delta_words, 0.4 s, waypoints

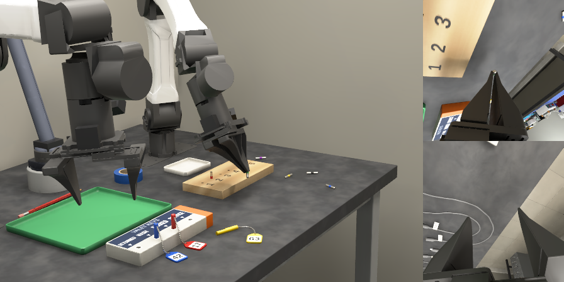R -159 341 939, 7 99 -8, 100 -6 3, 75. L 53 436 1338, 35 88 -32, 86 -44 -27, 4. Camera 495, -1 27 96, 100 3 0

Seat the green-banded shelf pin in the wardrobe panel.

R right 0 L left 34 up 6 away 33 tipaway 14 cw 16 tipright 11 close 4
